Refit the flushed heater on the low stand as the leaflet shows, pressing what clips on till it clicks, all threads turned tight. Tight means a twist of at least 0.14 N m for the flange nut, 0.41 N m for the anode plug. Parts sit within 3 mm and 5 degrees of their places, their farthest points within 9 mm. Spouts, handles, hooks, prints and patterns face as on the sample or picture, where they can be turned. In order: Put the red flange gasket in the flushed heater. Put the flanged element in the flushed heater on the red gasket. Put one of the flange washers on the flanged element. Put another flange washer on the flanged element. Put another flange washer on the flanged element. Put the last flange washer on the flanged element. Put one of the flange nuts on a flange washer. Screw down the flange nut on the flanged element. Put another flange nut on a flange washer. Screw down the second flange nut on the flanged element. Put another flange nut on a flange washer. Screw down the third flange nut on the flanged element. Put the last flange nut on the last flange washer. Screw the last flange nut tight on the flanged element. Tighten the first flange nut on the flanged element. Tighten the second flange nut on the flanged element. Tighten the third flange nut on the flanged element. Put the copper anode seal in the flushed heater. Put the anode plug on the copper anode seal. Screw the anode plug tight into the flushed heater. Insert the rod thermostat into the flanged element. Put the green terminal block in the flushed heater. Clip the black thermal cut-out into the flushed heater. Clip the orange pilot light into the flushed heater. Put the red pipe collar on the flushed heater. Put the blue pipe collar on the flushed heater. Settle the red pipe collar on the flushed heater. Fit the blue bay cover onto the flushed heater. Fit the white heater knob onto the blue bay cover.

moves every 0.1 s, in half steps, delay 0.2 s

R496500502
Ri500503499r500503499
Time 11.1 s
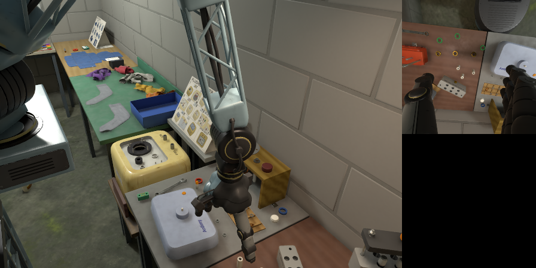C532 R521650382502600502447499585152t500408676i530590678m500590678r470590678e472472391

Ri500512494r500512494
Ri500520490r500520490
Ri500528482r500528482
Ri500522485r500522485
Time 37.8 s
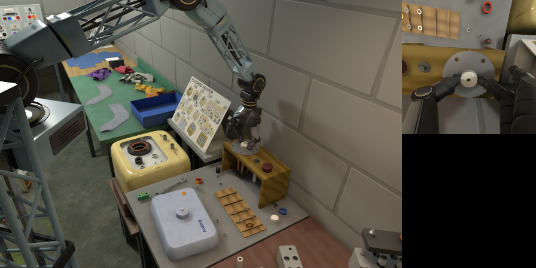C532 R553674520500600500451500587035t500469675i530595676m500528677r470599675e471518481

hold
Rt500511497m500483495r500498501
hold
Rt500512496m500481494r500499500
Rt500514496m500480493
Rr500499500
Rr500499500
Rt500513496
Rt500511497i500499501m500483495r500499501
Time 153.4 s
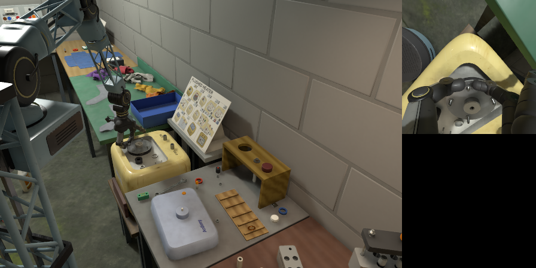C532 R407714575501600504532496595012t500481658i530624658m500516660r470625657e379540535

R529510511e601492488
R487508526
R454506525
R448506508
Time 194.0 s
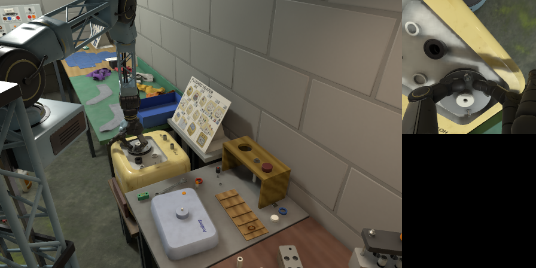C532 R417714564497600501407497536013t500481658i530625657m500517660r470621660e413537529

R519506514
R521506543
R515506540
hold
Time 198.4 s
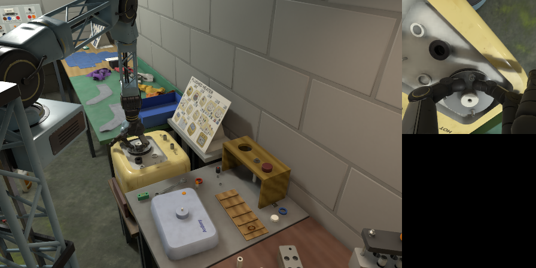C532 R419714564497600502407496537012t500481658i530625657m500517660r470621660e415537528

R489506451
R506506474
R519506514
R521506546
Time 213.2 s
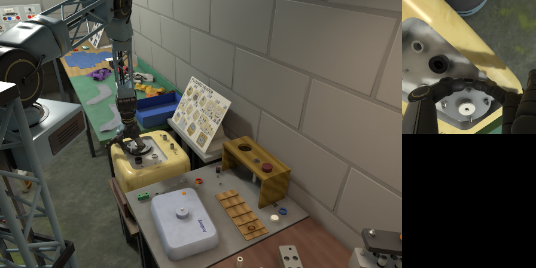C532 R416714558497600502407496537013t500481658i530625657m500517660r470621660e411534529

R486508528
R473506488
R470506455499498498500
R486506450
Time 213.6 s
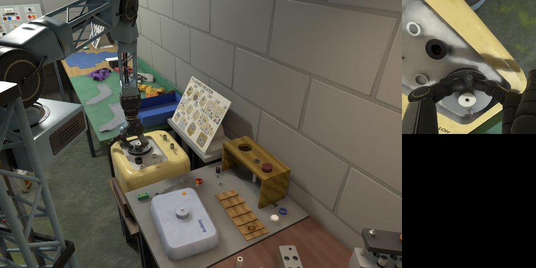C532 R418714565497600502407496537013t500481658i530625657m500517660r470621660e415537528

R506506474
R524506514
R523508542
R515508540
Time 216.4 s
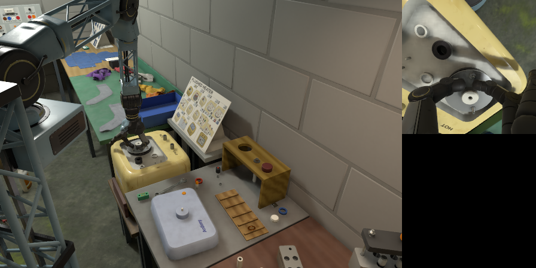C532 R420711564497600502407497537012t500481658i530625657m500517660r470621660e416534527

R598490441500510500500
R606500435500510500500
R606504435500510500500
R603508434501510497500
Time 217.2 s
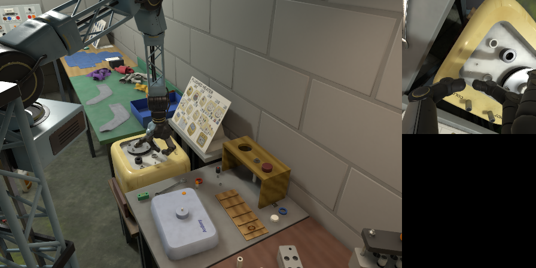C532 R459704542499600505412496548012t500481658i530625657m500517660r470621660e442523511

R601510435501510497500
R599510439501510497500
R599510439501508497500
R600512438502508499500
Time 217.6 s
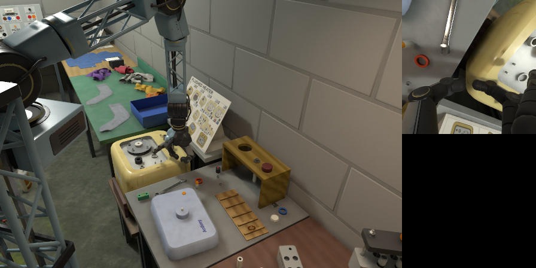C532 R482705528500600506416496554012t500481658i530625657m500517660r470621660e459523497

R603512439501510497500
R598516441501510497500
R594518446501508497500
R577526453501508497500
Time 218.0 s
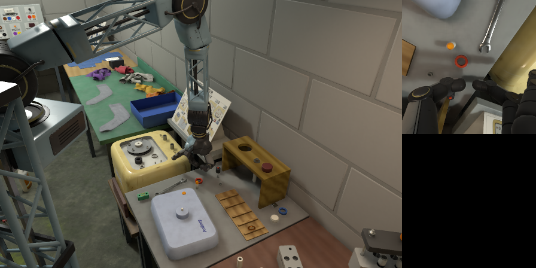C532 R505706515501600508420496560012t500481658i530625657m500517660r470621660e475525479

R559530465501506497500
R528534485
R507534496499500498500
R495524503499500498500
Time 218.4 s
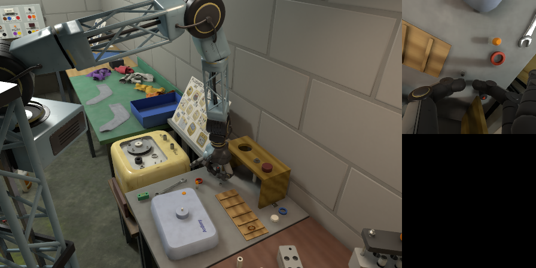C532 R524709504502600509424496565012t500481658i530625657m500517660r470621660e486530463

hold
hold
R490506508
hold
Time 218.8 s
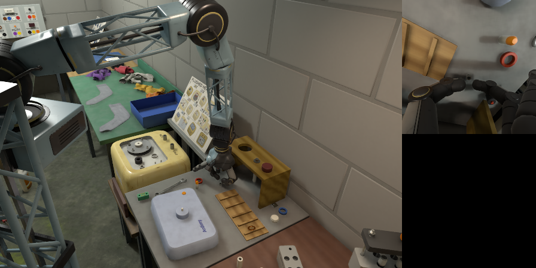C532 R526713502502600509425496565012t500481658i530625657m500517660r470621660e487534462

hold
R490504508
R489502509
hold
R490506508
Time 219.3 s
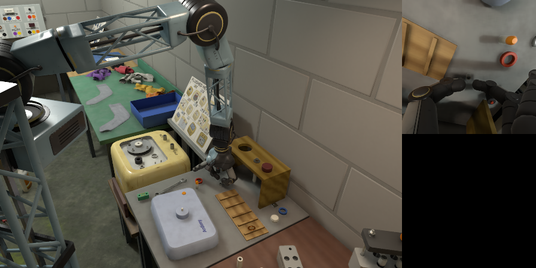C532 R526713503503600509425496565012t500481658i530625657m500517660r470621660e487534462

hold
hold
R491516505
R489524506499500498500
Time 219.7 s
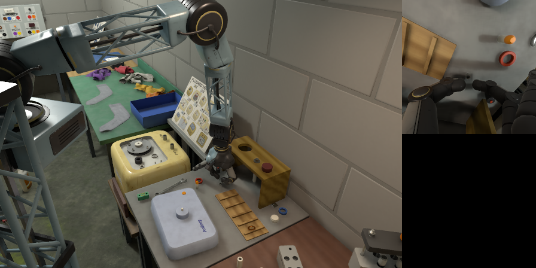C532 R526712503503600509425496565012t500481658i530625657m500517660r470621660e487534462

R489530506
R490528508
R489526506
R489520506
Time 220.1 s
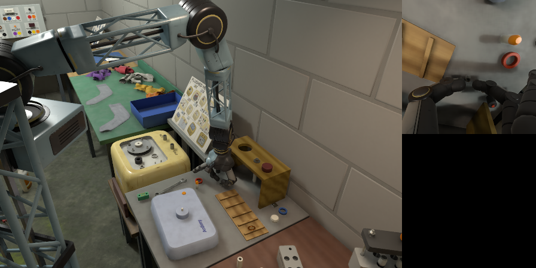C532 R526716503503600509425496566012t500481658i530625657m500517660r470621660e487536463

hold
hold
Rt500501500m500498500r500504497
Rt500504500m500495500
R490508508
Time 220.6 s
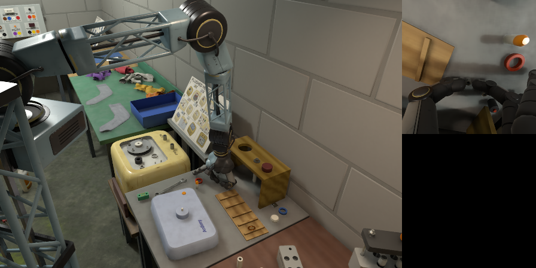C532 R526718503503600509425496566012t500481658i530625657m500517660r470621660e487539464

Rt500505500m500495500
Rt500500499m500499500
Rt500501499i500497503m500496498r500497503
Rt500502498i500493506m500495497r500493506
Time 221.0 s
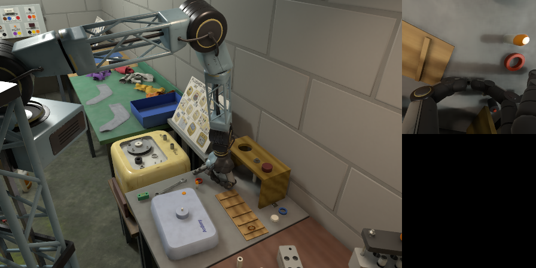C532 R526718503503600509425496566006t500484658i530625657m500513660r470624657e487539464

Ri500493506m500495497r500493506
Rt500503499i500493506r500493506
Ri500492506r500493505
hold
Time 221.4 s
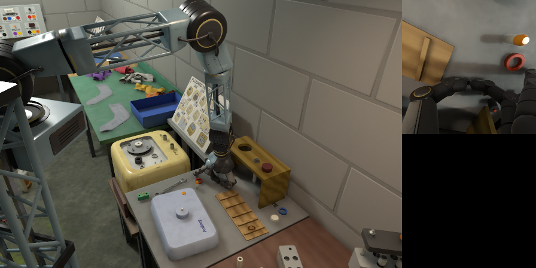C532 R526718503503600509425496566006t500484658i530619662m500513660r470619662e487539464

Ri500497502
R491508505i500496503m500495498r500495503
Rt500503498i500494504r500493505
Ri500492505r500492505
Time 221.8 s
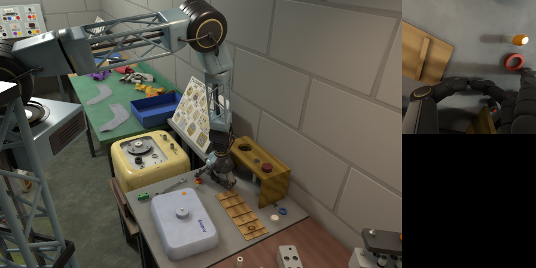C532 R526718503503600509425496566006t500484658i530614666m500513660r470612667e487539464

R491506505r500492505
R491492505i500492505m500494497r500495503
R489474506498496496500i500492505r500495503
R478448514498490496500i500492505r500496502
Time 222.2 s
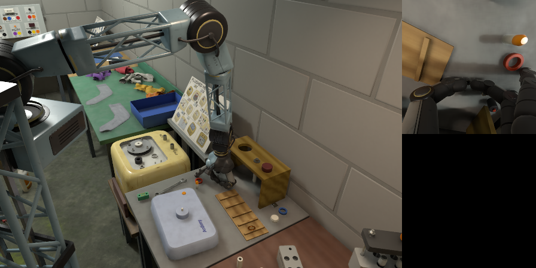C532 R526718503502600510425495566006t500484658i530612667m500513660r470606671e488539463

R459432525497486499500i500493504
R429432541497482499500
R402446554497480499500i500496502r500498501
R383470565497478499500
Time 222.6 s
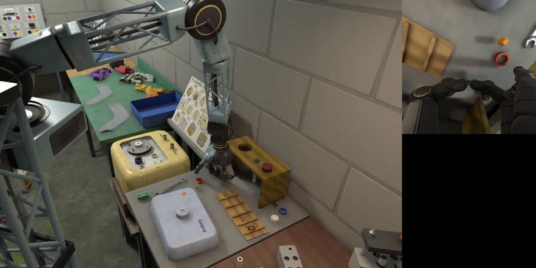C532 R523707504503599510422496562006t500484658i530602673m500512660r470600674e485528464

R376488569497478499500
R374502565497478499500t500504498i500498501r500498501
R375508567497478499500
R376512569496478502500
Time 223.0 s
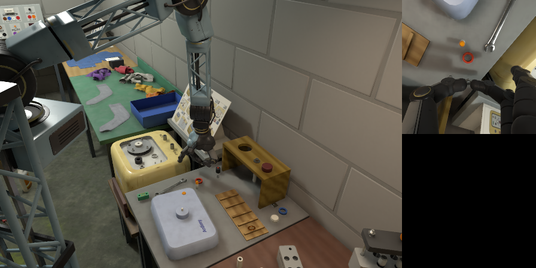C532 R502698516502599510414497550006t500484658i530599675m500512660r470598675e472517478

R376512573496478502500
R379512576498478501500
R389508580500478500500
R396506585499480498500
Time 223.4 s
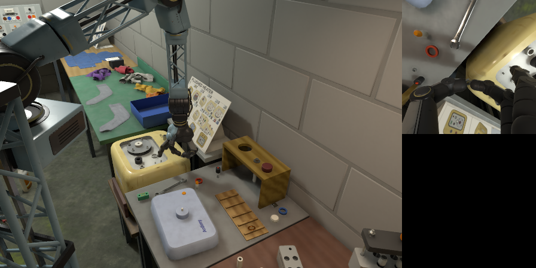C532 R479698530500600509407496537005t500484658i530598675m500512660r470597676e457516496

R400506587499480498500
R402508591500480500500
R405508593500480500500
R411506595500478500500
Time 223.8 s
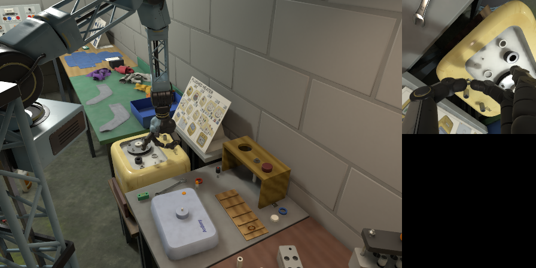C532 R458698548499600510403497522005t500484658i530598676m500512660r470597676e442518509

R411508599500478500500
R413512598500480500500e572564477
R419516593500482500500e568564478
R431522577500484500500
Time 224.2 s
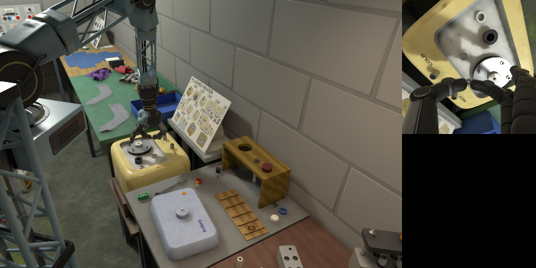C532 R440698568498600510400497507005t500484658i530597676m500512660r470597676e434524516

R444528560500486500500
R465534535501492502500
R484532516500496500500
R493522504500498500500
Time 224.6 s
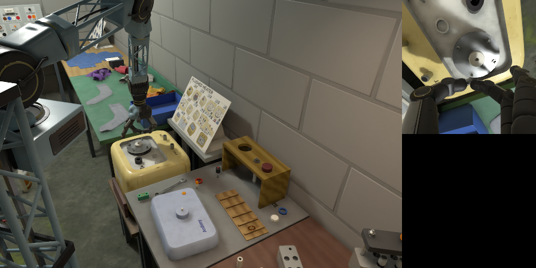C532 R426701584497600509400497495005t500484658i530597676m500512660r470597676e429535522

hold
hold
hold
hold
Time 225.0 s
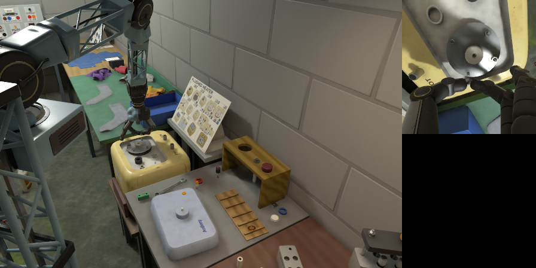C532 R424705587497600509400497493005t500484658i530597676m500512660r470597676e429539523

hold
R497506499
R496508497
hold
hold
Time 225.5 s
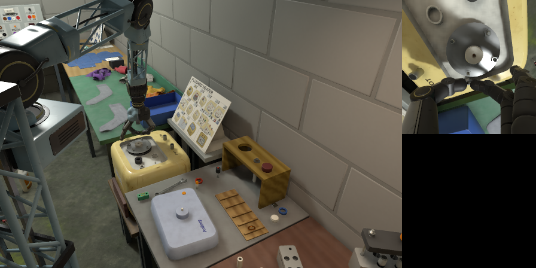C532 R424705586496600509400497493005t500484658i530597676m500512660r470597676e429539523

hold
R498510501
R498518501
R496524500498500501500
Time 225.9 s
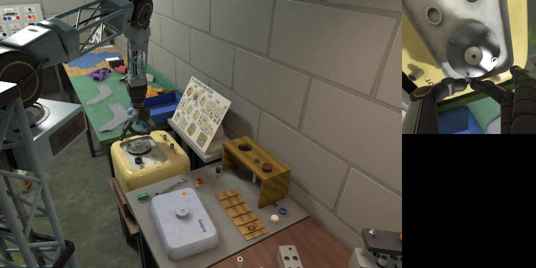C532 R424705586496600509400497493005t500484658i530597676m500512660r470597676e429539523

R496526500496500502500
R497526499
R498524501
R496520500
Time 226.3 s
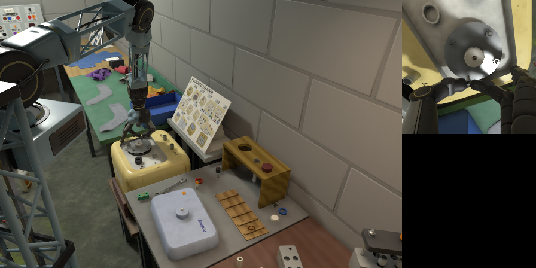C532 R424709586496600508400496493005t500484658i530597676m500512660r470597676e429542523

R496518500t500503498i500499500m500496498
Rt500501499m500499499
Rt500499500i500501500m500501500
Ri500501500
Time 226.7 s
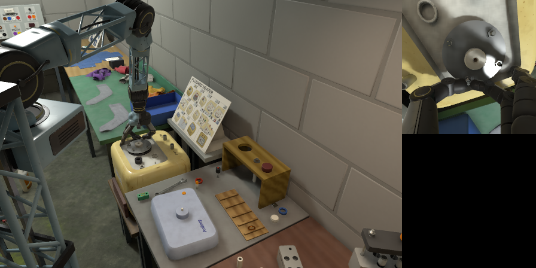C532 R424712586496600508400496493005t500484658i530597676m500512660r470597676e430546524

Rt500498500m500501500
Rt500497500i500508495m500503500r500509495
Rt500498500i500515491m500503500r500516491
Ri500520487r500516490
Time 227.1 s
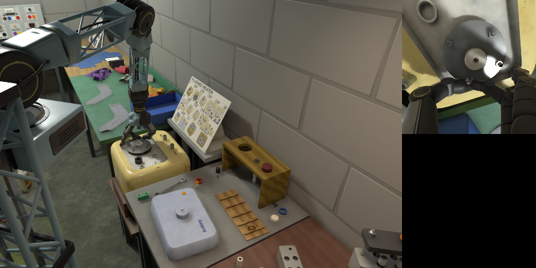C532 R424712586496600508400496493007t500483658i530598676m500513660r470597676e430546524

Ri500516489r500514490
Ri500512490
Ri500508493r500508494
hold
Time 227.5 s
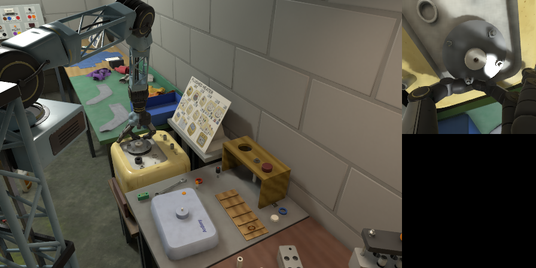C532 R424712586496600508400496493012t500481658i530618663m500516660r470612667e430546524

Rr500507495
R495506498r500505496
R491510487490500499500i500501499r500505496
R490514478485500497500r500505496
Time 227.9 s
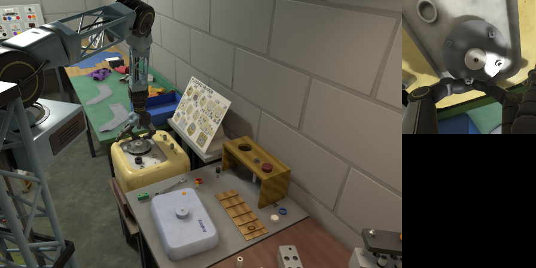C532 R424712586496600508400496493012t500481658i530624657m500516660r470619662e430546524

R503514480487500498500r500504496
R516510491
R516506521497500499500
R500504550
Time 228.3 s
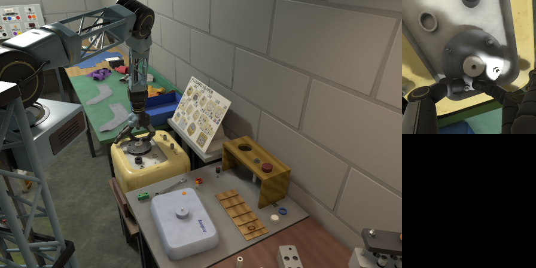C532 R424713583497600501400497493012t500481658i530624657m500516660r470623658e429548524

R480506547
R474506523
R481506478
R495504450
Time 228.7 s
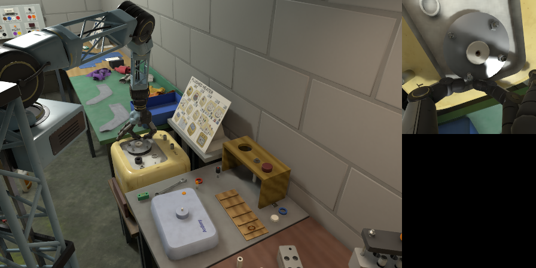C532 R424713590497600500400497493013t500481658i530624657m500517660r470625657e429552524

R513506454
R519506480t500502500
R515504524
R497506549
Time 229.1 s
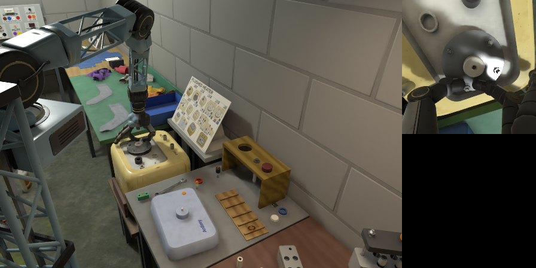C532 R424713583497600501400497493013t500480658i530624657m500517660r470625657e429548524

R481506545
R473506522
R479506479
R495504450
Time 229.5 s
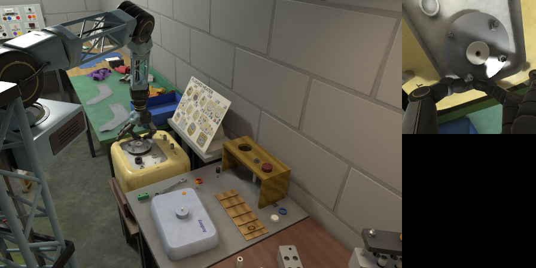C532 R424713590497600500400497493012t500481658i530624657m500517660r470625657e429552525

R512506452
R520508478
R515506524
R500504550
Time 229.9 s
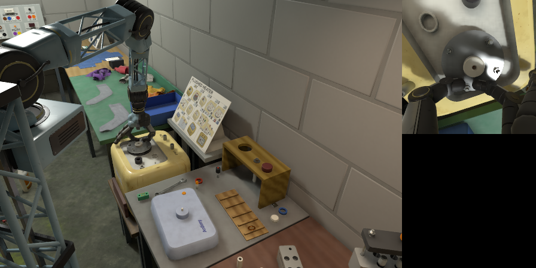C532 R424713582497600501400497493012t500481658i530624657m500517660r470625657e429548524

R481506545e563536470
R473506522
R479506479
R495502453
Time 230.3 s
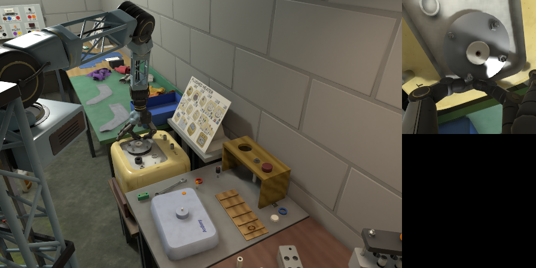C532 R424713590497600500400497493012t500481658i530624657m500517660r470625657e429552524

R511506450
R517506477
R514506522t500501499
R500506550
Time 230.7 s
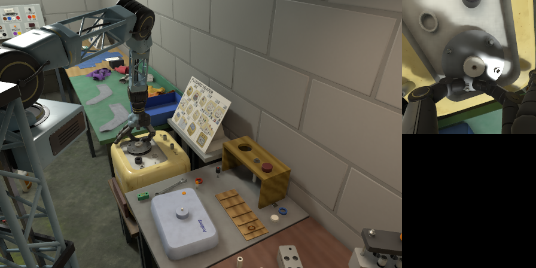C532 R424713582497600501400497493013t500481658i530624657m500517660r470625657e430549524

R482506546
R476506522
R479506478
R495504450
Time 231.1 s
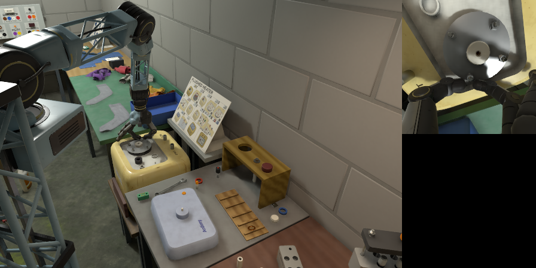C532 R424713590497600500400497493012t500482658i530624657m500517660r470625657e430553524

R513506449
R518504479
R514506522
R498506551
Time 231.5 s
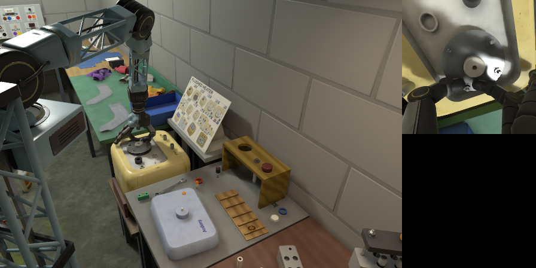C532 R425713583497600501400497493013t500481658i530624657m500517660r470625657e429549524

R482506546
R476506522
R480506477
R495504450
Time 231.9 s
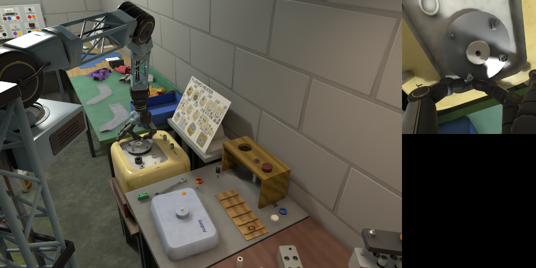C532 R424714590497600500400497493013t500481658i530624657m500517660r470625657e429553525

R511506450
R518506479
R515504524
R498506551
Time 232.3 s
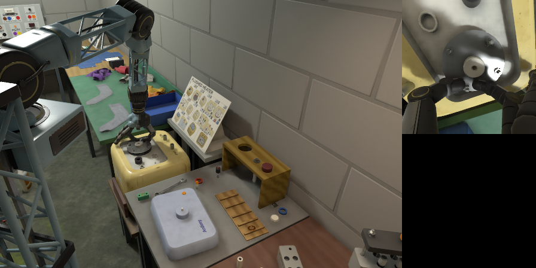C532 R424714582497600501400497493013t500481658i530624657m500517660r470625657e429549524

R481506545
R475506521
R481506478
R496504452e581476456
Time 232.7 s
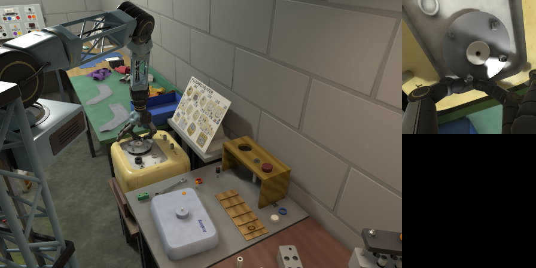C532 R424714590497600500400497493013t500481658i530624657m500517660r470625657e429553525

R510506451e596484447
R518506479e596504450
R514506522
R500506550
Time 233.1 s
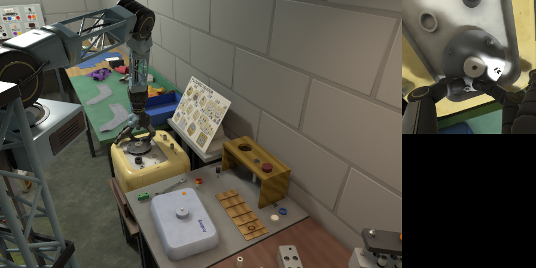C532 R424714582497600501400497494013t500481658i530624657m500517660r470625657e430549524

R495504544
hold
hold
hold
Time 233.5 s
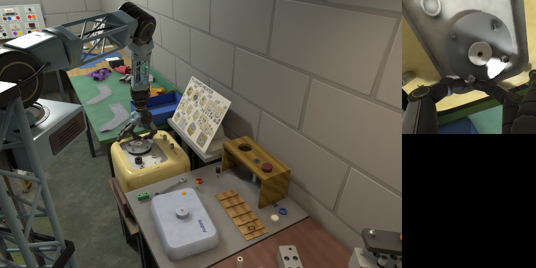C532 R425714590497600500400497493013t500481657i530624657m500517660r470625657e430553524

hold
hold
R484504504
R474502503
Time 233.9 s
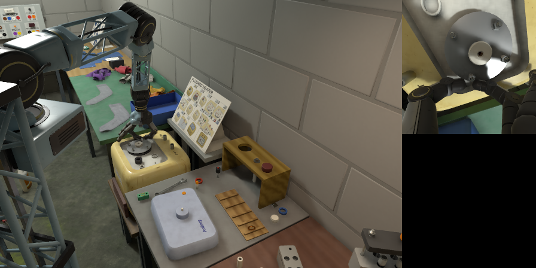C532 R425714589497600500400497493012t500481657i530624657m500517660r470625657e430553524

R479502478
R496502452
R516504450
R521506477
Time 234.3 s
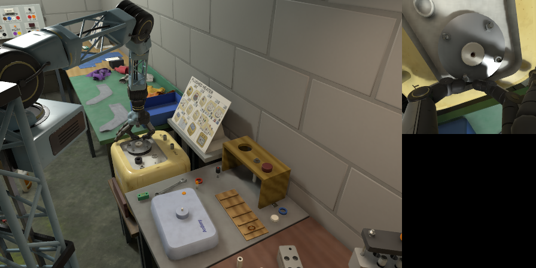C532 R423713588497600501400497493014t500480658i530624657m500517660r470625657e429552525

R515506524
R499506553
R483506548
R475506521
